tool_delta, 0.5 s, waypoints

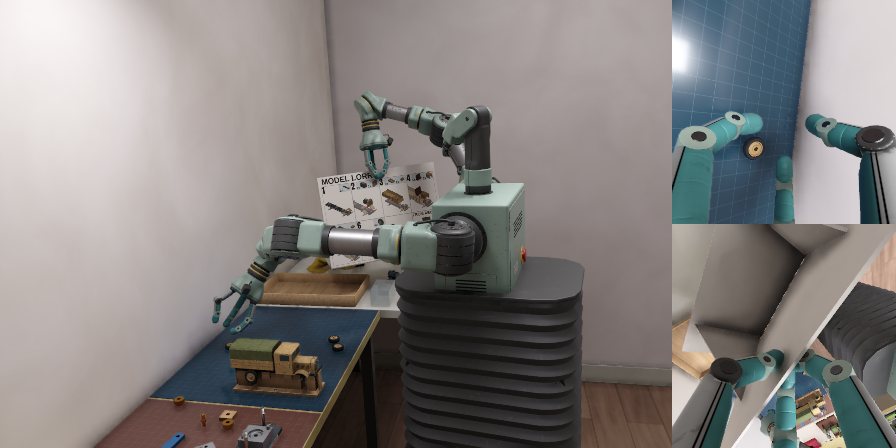R 117 311 1995, 8 97 -25, 28 -26 -93, 0, tips 0 -8 146, 5 5 146, -5 5 146. L -350 618 1543, -59 76 -28, -65 -65 -39, 48, tips 0 32 146, 28 -16 147, -28 -16 147. Base. Camera 704, -2 23 97, 100 8 0

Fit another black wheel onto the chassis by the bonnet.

R500502498500500500527t500523484i473483476m526483477 L476463530490502505501i500500500m500500500 B500500500
